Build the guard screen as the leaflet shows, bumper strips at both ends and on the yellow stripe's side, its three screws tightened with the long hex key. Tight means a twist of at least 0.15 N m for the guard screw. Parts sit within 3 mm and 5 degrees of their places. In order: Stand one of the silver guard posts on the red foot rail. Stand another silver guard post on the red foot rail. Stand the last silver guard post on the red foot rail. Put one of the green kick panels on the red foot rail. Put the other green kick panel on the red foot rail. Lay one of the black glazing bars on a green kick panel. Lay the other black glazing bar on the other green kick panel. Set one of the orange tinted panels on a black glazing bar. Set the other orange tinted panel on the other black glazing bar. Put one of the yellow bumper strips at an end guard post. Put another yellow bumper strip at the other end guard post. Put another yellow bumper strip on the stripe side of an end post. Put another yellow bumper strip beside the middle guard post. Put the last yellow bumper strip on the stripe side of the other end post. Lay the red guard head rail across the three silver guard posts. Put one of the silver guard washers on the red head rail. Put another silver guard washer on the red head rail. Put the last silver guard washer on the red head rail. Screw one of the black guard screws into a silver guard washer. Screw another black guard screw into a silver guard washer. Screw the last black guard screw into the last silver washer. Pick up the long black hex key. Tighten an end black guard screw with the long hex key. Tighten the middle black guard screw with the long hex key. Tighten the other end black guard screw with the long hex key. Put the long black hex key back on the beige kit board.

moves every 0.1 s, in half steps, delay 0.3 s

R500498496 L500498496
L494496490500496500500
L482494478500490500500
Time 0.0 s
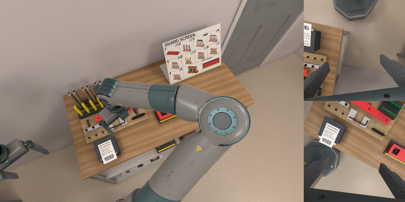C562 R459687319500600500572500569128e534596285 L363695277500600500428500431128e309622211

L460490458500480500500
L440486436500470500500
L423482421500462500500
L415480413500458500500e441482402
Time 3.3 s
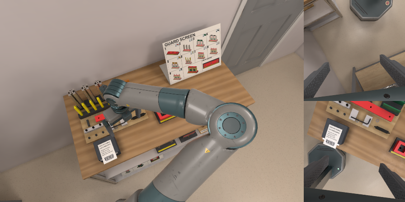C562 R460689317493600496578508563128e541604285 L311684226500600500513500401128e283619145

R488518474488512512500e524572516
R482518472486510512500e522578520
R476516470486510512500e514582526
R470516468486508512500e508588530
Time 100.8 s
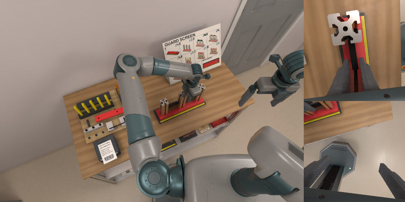C562 R604679336500600500600500499128e686630332 L542745381500600500541500409026e464647363

L444404510
L410444519
L388486525
L378518525
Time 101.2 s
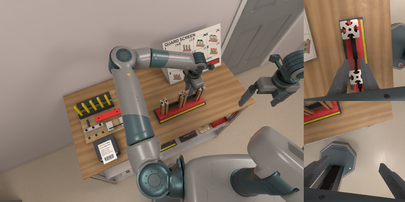C562 R604679336500600500600500499128e686630332 L541724381500600501541501409026e461634360

L376534525e416530465
L378538527e418528461
L378536527e426528460
L378536527e432530460
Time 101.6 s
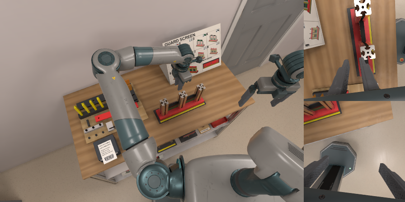C562 R604679336500600500600500499128e686630332 L523719385501600500541500409026e446633353

L376536527
L376536527
L378536525
L378536527
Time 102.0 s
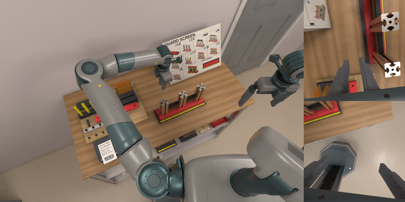C562 R604679336500600500600500499128e686630332 L501726391501600500540500409026e431638346

L378536527e460524466
L378534527
L378534527
L380536525
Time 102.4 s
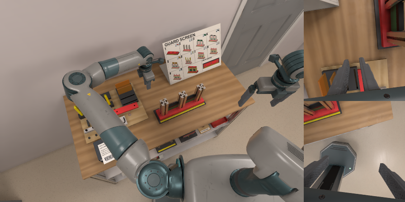C562 R604679336500600500600500499128e686630332 L479733396501600500541500409026e420644338

L382534527
L400532521
L430528514
L462520506
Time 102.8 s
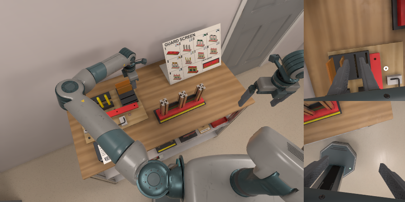C562 R604679336500600500600500499128e686630332 L457739401501600500540500409026e413648331

L486510502
hold
hold
hold
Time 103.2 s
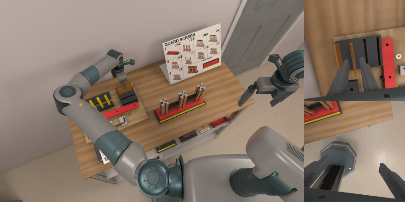C562 R603679336500600500600500499128e686630332 L442745405501600500541500409026e410652329

hold
hold
L504496500
hold
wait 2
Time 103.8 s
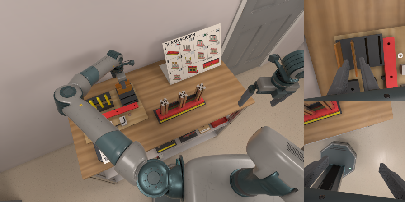C562 R603679336500600500600500499128e686630332 L442746405500600500541500409026e410652329

hold
L502510498
L504522498
L504534498e512510514
L504536498e512514516
